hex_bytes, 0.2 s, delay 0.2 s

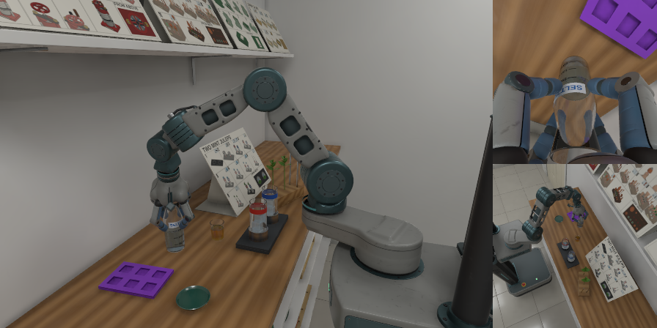R -229 439 844, -8 95 29, -84 -22 49, 52, tips 0 -36 157, 36 0 157, 0 35 157, -34 0 157. Base. Camera 564, -1 31 95, 100 2 0

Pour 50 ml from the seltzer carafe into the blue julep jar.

6F57DD76C843898967C3D800800800800800800800800800800800800800800800
